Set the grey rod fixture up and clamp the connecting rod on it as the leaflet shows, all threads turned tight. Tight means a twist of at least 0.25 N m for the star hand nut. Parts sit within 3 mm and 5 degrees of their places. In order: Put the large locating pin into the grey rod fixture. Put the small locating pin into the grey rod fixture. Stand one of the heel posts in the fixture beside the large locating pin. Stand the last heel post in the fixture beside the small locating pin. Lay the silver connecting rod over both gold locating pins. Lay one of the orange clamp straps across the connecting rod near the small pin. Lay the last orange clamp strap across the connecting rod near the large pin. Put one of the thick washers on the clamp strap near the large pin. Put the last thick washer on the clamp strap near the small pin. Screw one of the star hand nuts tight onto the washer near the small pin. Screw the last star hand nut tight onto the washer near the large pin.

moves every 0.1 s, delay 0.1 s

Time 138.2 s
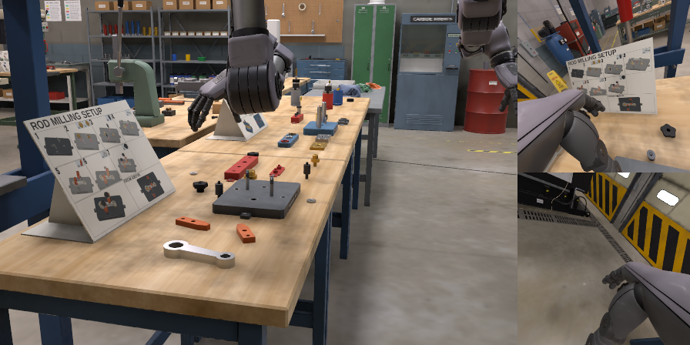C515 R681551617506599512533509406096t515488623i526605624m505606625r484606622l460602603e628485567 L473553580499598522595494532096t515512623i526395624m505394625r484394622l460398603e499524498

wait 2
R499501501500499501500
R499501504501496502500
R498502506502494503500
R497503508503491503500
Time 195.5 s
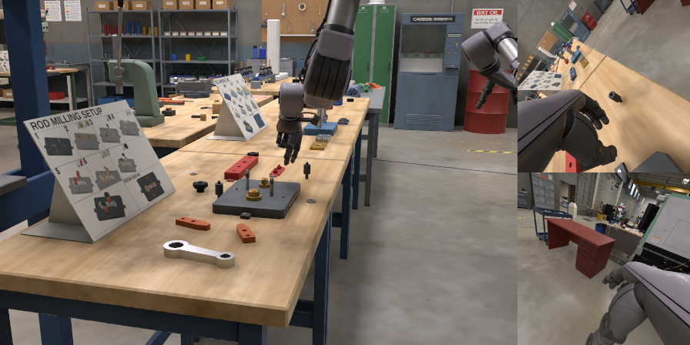C515 R686551660506594534600493501096t515488623i526605624m505606625r484606622l460602603e672528564 L524591638479598500470494405036t515479624i523427625m505427626r489460566l473462560e538522538

L525496526505523502500
L521497523505519502500
L518498520505515502500
L514500515504512501500
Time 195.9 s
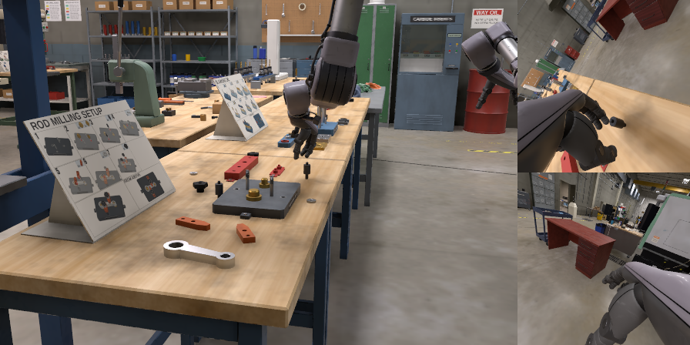C515 R686551660506594534600493501096t515488623i526605624m505606625r484606622l460602603e673528564 L534589650476596514441497419036t515479624i523427625m505427626r489460566l473462560e543525547

L510501510503508501500
L505503506502504500500
L503503502501502500500
L500502501500501500500
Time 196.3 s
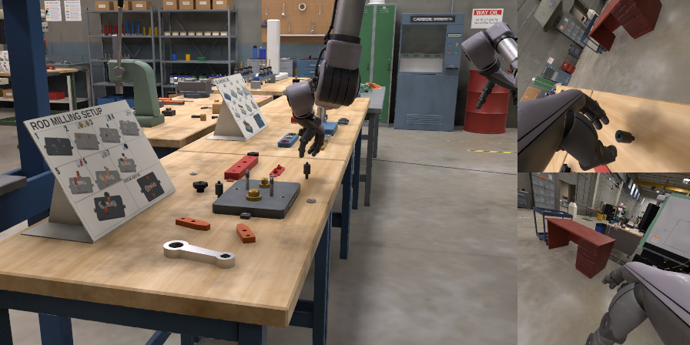C515 R686551660506594534600493501096t515488623i526605624m505606625r484606622l460602603e673528564 L538590655477595522431500428036t515479624i523427625m505427626r489460566l473462560e545526551

hold
hold
hold
hold
L500504500
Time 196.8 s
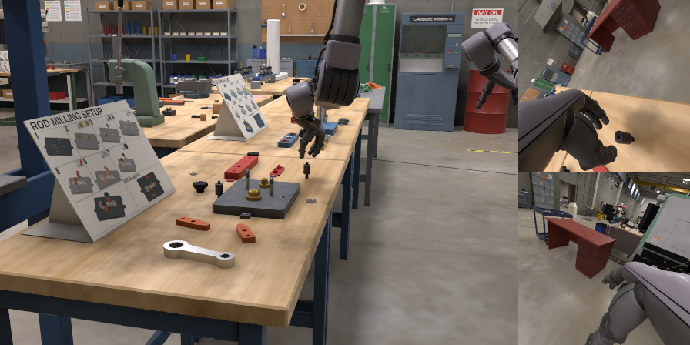C515 R686551660506594534600493501096t515488623i526605624m505606625r484606622l460602603e673528564 L538590655477595522430500428036t515479624i523427625m505427626r489460566l473462560e545526552

L501509500
L501512500
L500514501
L500514500
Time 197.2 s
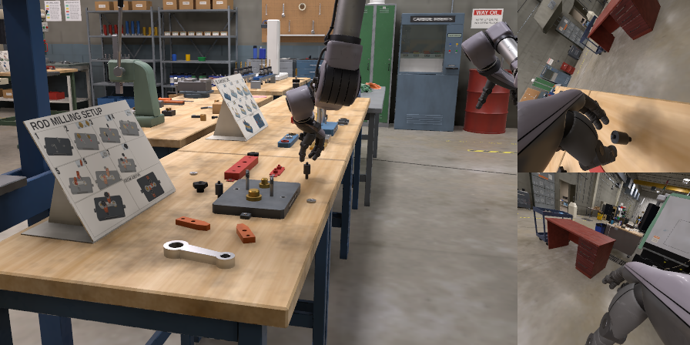C515 R686551660506594534600493501096t515488623i526605624m505606625r484606622l460602603e673528564 L539594655478595522431500428036t515479624i523427625m505427626r489460566l473462560e546527553

L500512500
L500510500
L500506500
L500503500
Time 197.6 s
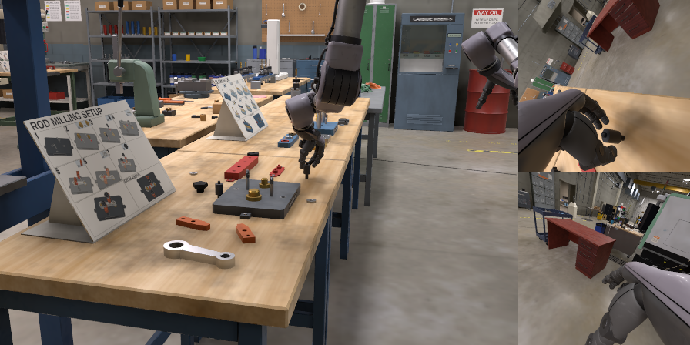C515 R686551660506594534600493501096t515488623i526605624m505606625r484606622l460602603e673528564 L539599655477595522430500428036t515479624i523427625m505427626r489460566l473462560e546527555

hold
hold
Lt500498500i500502500m500502500
Lt500495500i500505500m500506500
hold
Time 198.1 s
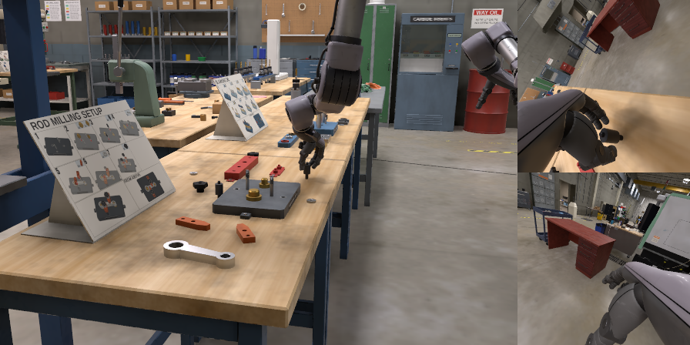C515 R686551660506594534600493501096t515488623i526605624m505606625r484606622l460602603e673528564 L539600655477595522431500428036t515478624i523428625m505428626r489460566l473462560e546527555

Li500505500m500506500
Lt500497501i500505500m500506500
Li500505500m500506500
Lt500496500i500505500m500506500
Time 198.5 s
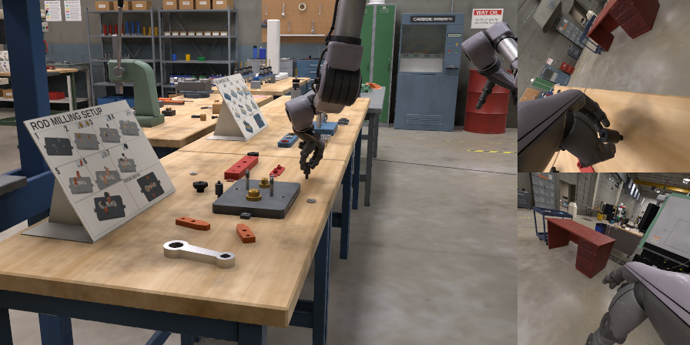C515 R686551660506594534600493501096t515488623i526605624m505606625r484606622l460602603e673528564 L539600655477595522430500428024t515474624i522434625m505435626r489460566l473462560e546527555

Lt500494500i500505500m500506500
Lt500494500i500505500m500506500
Lt500495498i500502499m500503498
Lt501487496i500505498m500506497r500500498l500500498
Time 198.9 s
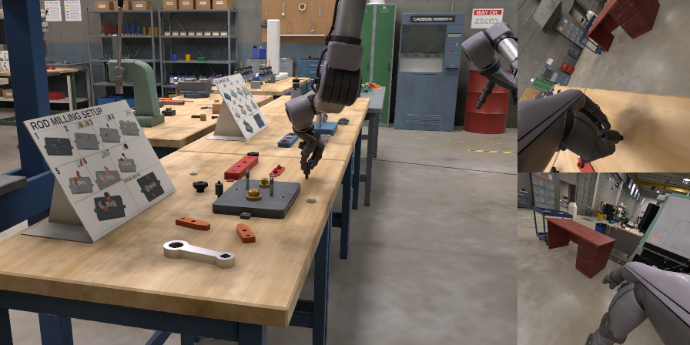C515 R686551660506594534600493501096t515488623i526605624m505606625r484606622l460602603e673528564 L539600655477595522430500428017t515471625i522439626m505441627r489460566l473462560e546527555

Lt502479492i499509496m500509494r500500497
L500499500t502478492i499510496m500510495l500500497
L500494500t502478493i499511496m500511495r500500497
L500488500500500499500t502479493i499512496r500500497l500500498
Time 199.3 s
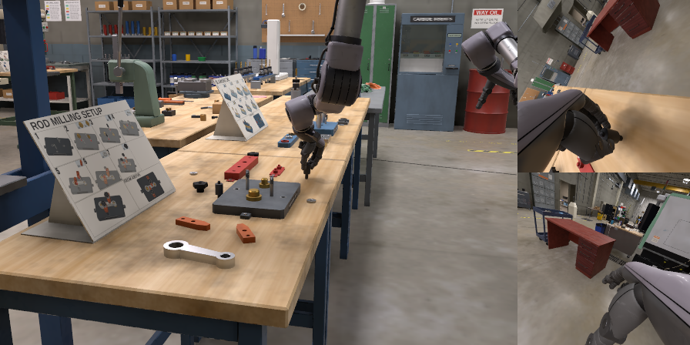C515 R686551660506594534600493501096t515488623i526605624m505606625r484606622l460602603e673528564 L539600655477595522430500428014t515469624i522439625m505441625r489460564l473462557e546527555

L500479500501500498500l500500498
L499470500502501496500r500500497l500500498
L498467500504501493500
L498469501506501491500r500499497l500499498
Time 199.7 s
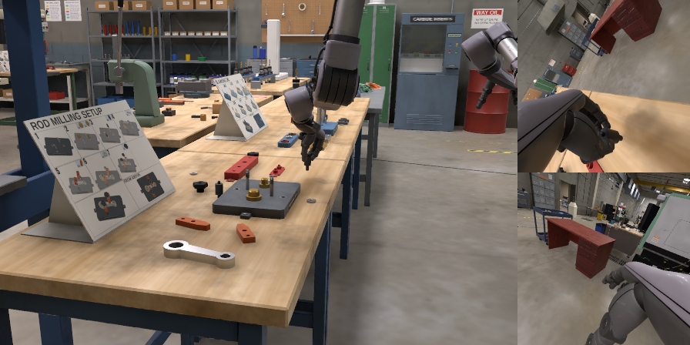C515 R686551660506594534600493501096t515488623i526605624m505606625r484606622l460602603e673528564 L539591655481595523430503428014t515469624i522439625m505441625r489460560l473462555e543526552

L498476501506501491500
L499483501504501493500
L499490501502501496500r500499498l500499498
L500493501
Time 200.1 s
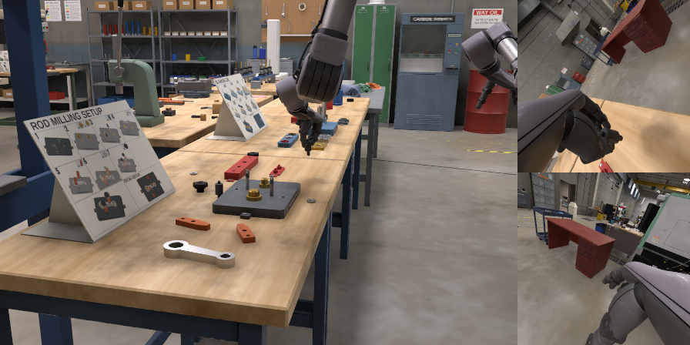C515 R686551660506594534600494501096t515488623i526605624m505606625r484606622l460602603e673528564 L538580656492595531430517430014t515469624i522439625m505441625r488459558l473461553e534523547

hold
hold
hold
B496501503
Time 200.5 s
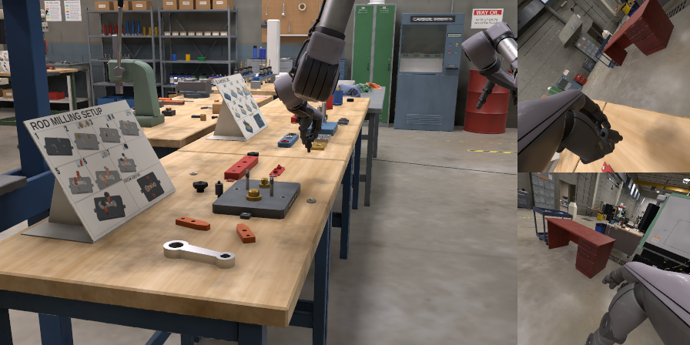C515 R686551660506594534600493501096t515488623i526605624m505606625r484606622l460602603e673528564 L538579656493595532430518431014t515469624i522439625m505441625r488458556l472461551e532523547

B486501511
B472502522
B459502532
B449503539
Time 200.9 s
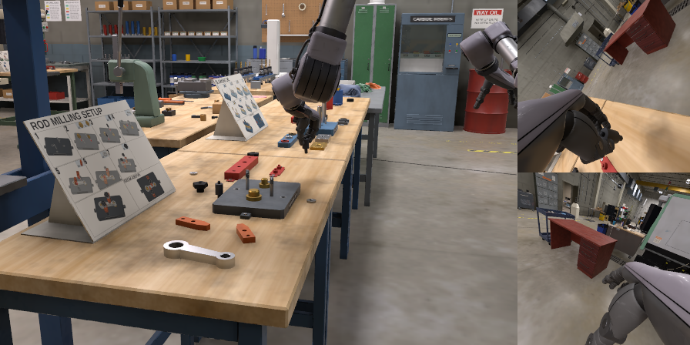C515 R682551657505594534600493505096t515488623i526605624m505606625r484606622l460602603e672528560 L535578648492595532433518428014t515469624i522439625m505441625r488458556l472461551e532523538

L500500499501500500500 B442503545
B441502546
B445502544
B451502539
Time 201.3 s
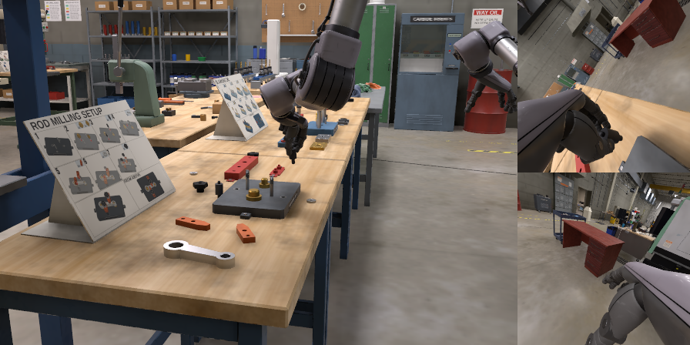C515 R668551640500594534598493517096t515488623i526605624m505606625r484606622l460602603e671528543 L523579612488594531442519420014t515469624i522439625m505441625r488458556l472461551e535522503

B460502532
B473502521
B488501509
hold
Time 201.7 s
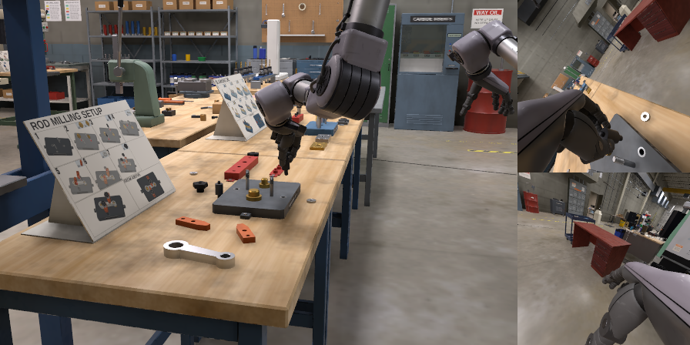C515 R660551627497594534596493527096t515488623i526605624m505606625r484606622l460602603e671528531 L518579584485594530451519415014t515469624i522439625m505441625r488458556l472461551e540522477

hold
hold
hold
hold
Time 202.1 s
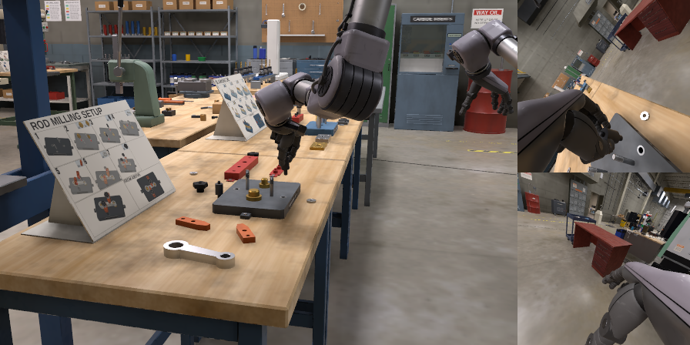C515 R659551627497594534596493527096t515488623i526605624m505606625r484606622l460602603e671528530 L518579585485594530451519415014t515469624i522439625m505441625r488458556l472461551e540523477

hold
L500504500
L500508501499500501500
L500512502496499503500
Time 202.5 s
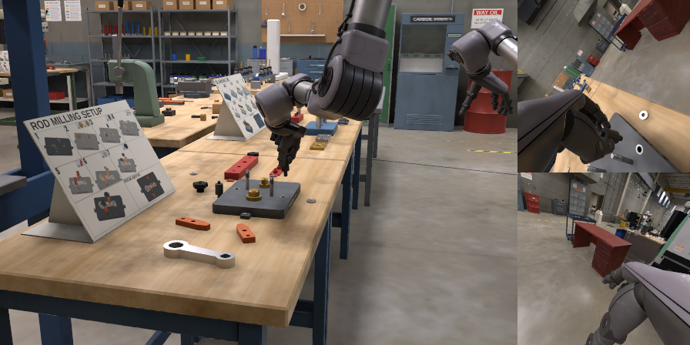C515 R659551627497594534596493527096t515488623i526605624m505606625r484606622l460602603e671528530 L518580584485594529451519415014t515469624i522439625m505441625r488458556l472461551e541523477

L501515503494498505500
L501516504492498507500
L501516504492498508500
L501513503494498506500
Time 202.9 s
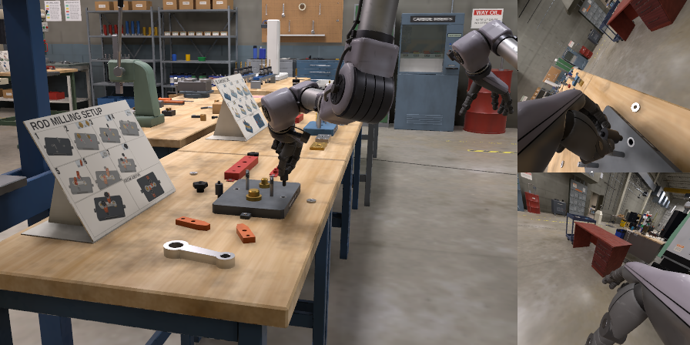C515 R659551627497594534596493527096t515488623i526605624m505606625r484606622l460602603e671528530 L517587585477595520452506413014t515469624i522439625m505441625r488458556l472461551e547525483

L501511501496499503500
L500507500
L500504500
L500502500
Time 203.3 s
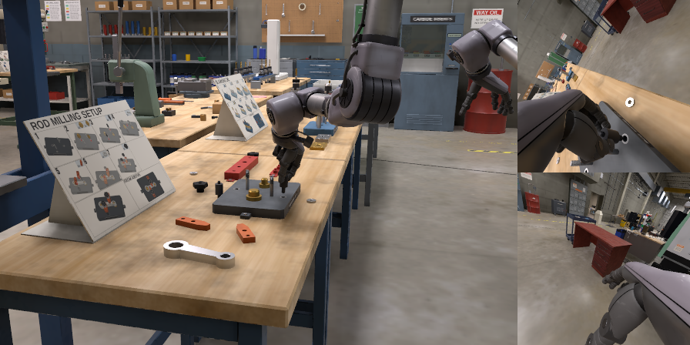C515 R659551627497594534596493527096t515488623i526605624m505606625r484606622l460602603e671528530 L518591586473595515453500412014t515469624i522439625m505441625r488458556l472461551e551527488

hold
hold
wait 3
L499502501499500499500
L498505501498500497500
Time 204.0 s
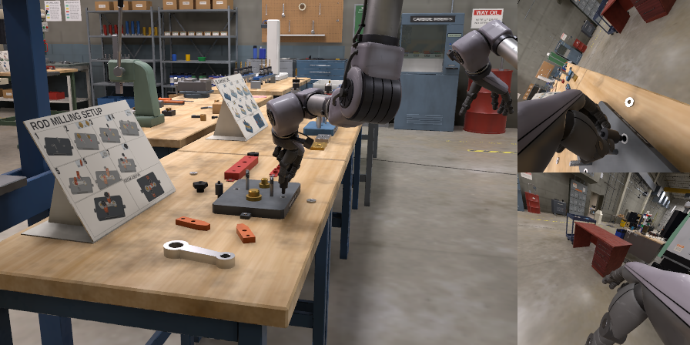C515 R659551627497594534596493527096t515488623i526605624m505606625r484606622l460602603e671528530 L518591586473595514453500412014t515469624i522439625m505441625r488458556l472461551e551527488

L498507502
L499509501
L501509500500500499500
L500509499
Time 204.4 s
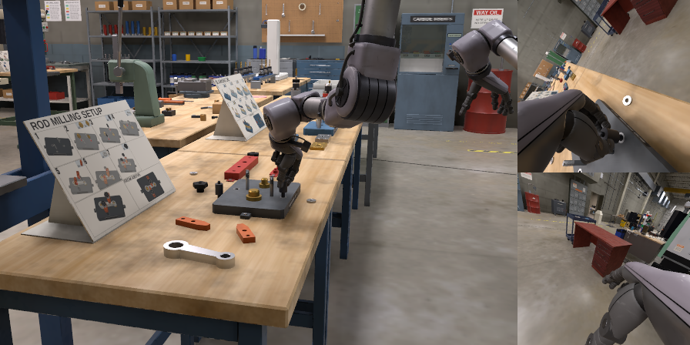C515 R659551627497594534596493527096t515488623i526605624m505606625r484606622l460602603e671528530 L517595586476596513453500412014t515469624i522439625m505441625r488458556l472461551e550527490

L499508500
L500507500
hold
L500501500
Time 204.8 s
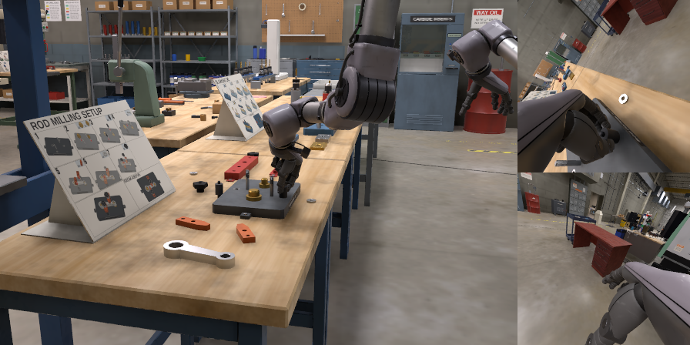C515 R659551627497594534596493527096t515488623i526605624m505606625r484606622l460602603e671528530 L517598586476596513453500412014t515469624i522439625m505441625r488458556l472461551e550527491

Lt501480493r500499500l500499499
hold
Lt501485495i499509497m500508496
Lt500495499i500503499m500503499l500500501
Lt500501500i500499500m500499500r500501500l500501501
hold
Li500499500m500499500
L500500500t500501500i500499500m500499500
Lt500503500i500497500m500497500
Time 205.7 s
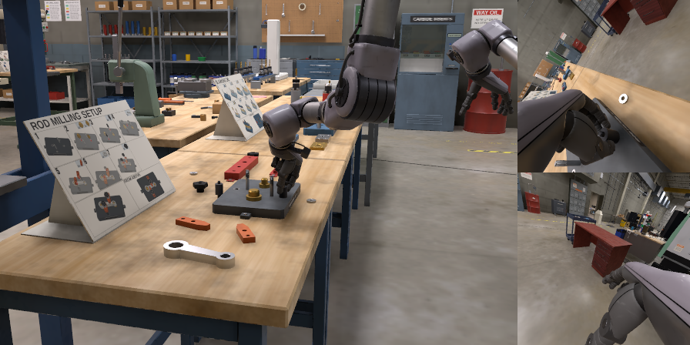C515 R659551627497594534596493527096t515488623i526605624m505606625r484606622l460602603e671528530 L517598586476596513453500412018t515471624i522437625m505439626r488458556l472461551e550527491

Lt500507500i501493500m500491500r500501503l500501502
Lt500507500i501492500m500489499r500501505l500501504
Lt500504500i500495500m500493500r500502507l500502505
Lt500501500r500501506l500501505
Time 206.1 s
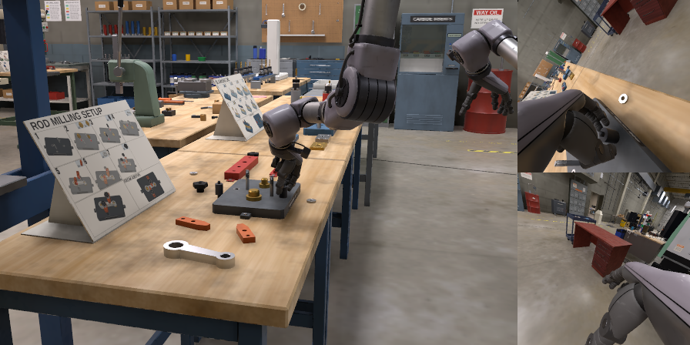C515 R659551627497594534596493527096t515488623i526605624m505606625r484606622l460602603e671528530 L517598586476596513453500412033t515477624i523430625m505430625r488459560l473462554e550527491

Lr500501505l500501504
Lr500500503
hold
hold
L500499500
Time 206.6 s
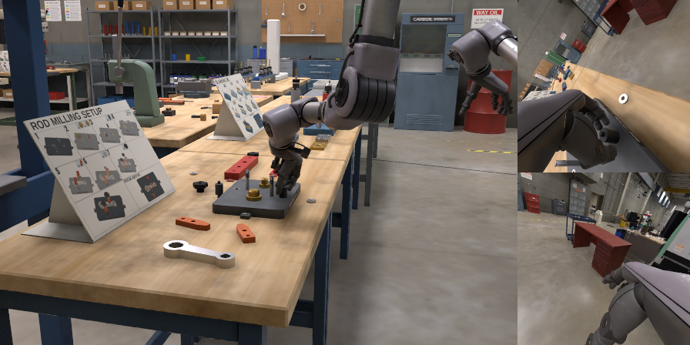C515 R659551627497594534596493527096t515488623i526605624m505606625r484606622l460602603e671528530 L517598586476596513453500412034t515478624i523429625m505429626r489460566l473463559e550527491

L500498500
L500495500
L499491500
L497482500501500500500
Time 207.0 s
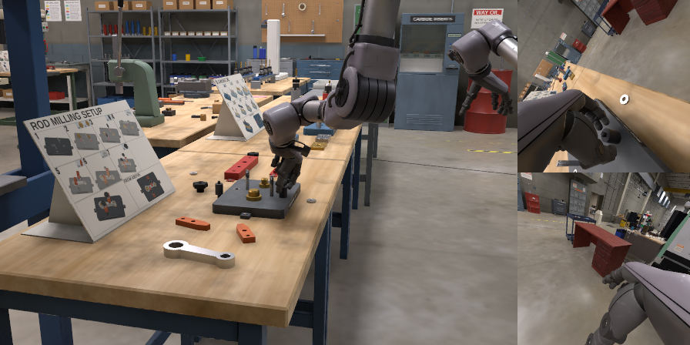C515 R659551627497594534596493527096t515488623i526605624m505606625r484606622l460602603e671528530 L517597586476596513453500412034t515478624i523429625m505429626r489460566l473463559e550527491

L491475502503501499500t500501500i500498500m500498500
L478475505506501498500t500502500
L464478509508501497500
L455485513506501499500
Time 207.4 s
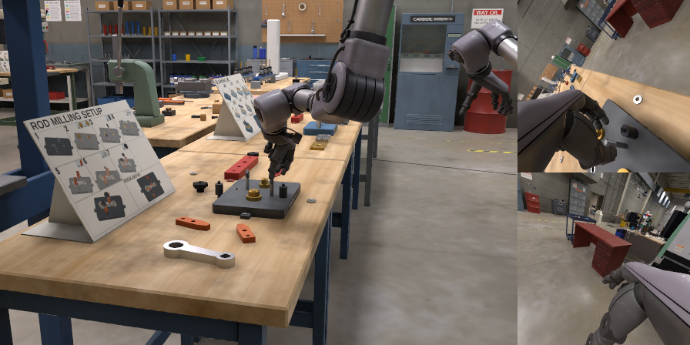C515 R659551627497594534596493527096t515488623i526605624m505606625r484606622l460602603e672528530 L511587588478596519452507413037t515479624i523427625m505427626r489460566l473463559e544525488

L450491515503501501500
L451498515500501502500
L451503515498500503500
L458507514496499503500
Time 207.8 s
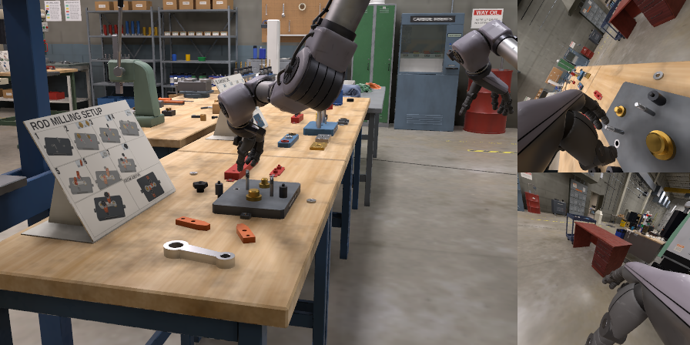C515 R659551627497594534596493527096t515488623i526605624m505606625r484606622l460602603e672528530 L489584593477595523450509414038t515479624i523427625m505427626r489460566l473463559e526520493

L466509511495499503500
L476511507495500503500
L484510505497500502500
L491508503498499501500
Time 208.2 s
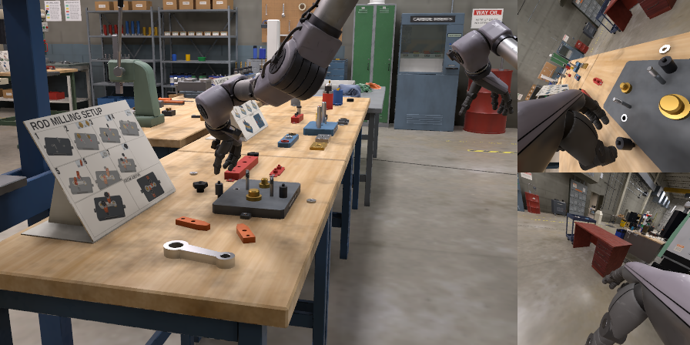C515 R659551627497594534596493527096t515488623i526605624m505606625r484606622l460602603e671528530 L475588597473595516451501413038t515479624i523427625m505427626r489460566l473463559e520517507

L495505502
hold
L500501500
hold
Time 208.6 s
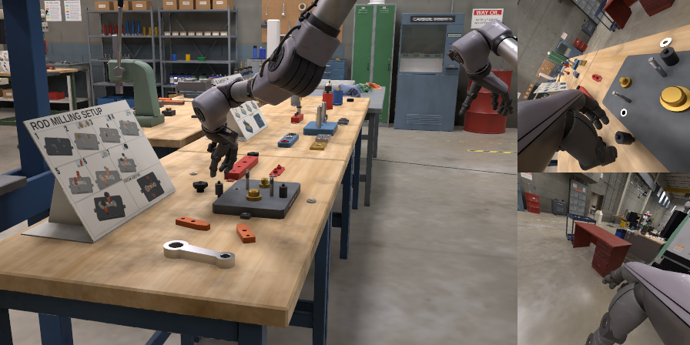C515 R659551627497594534596493527096t515488623i526605624m505606625r484606622l460602603e671528530 L473590598473595515452500413038t515479624i523427625m505427626r489460566l473463559e519516511

hold
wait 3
L500500501
hold
hold
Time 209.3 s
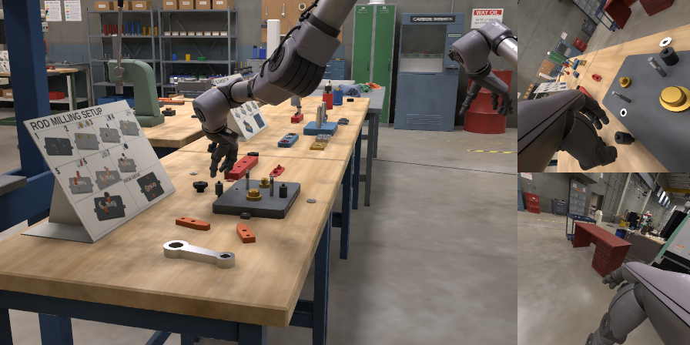C515 R659551627497594534596493527096t515488623i526605624m505606625r484606622l460602603e671528530 L473590598473595515452500413038t515479624i523427625m505427626r489460566l473463559e519516511

hold
L500505500
L500510500
L500512501
L500513501
